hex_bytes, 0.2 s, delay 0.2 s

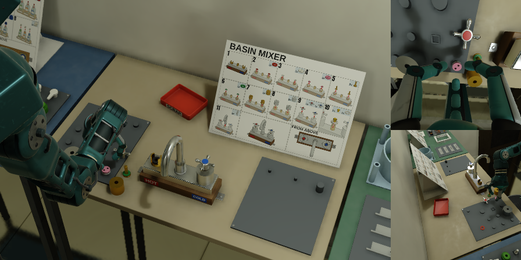R -262 1316 1123, 0 100 0, 69 0 -72, 41, tips 0 -28 152, 25 14 153, -25 14 152. Base. Camera 1383, 0 73 68, 100 0 0

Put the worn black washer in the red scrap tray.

800800800800800800B828008008008118038007F0803800800800800
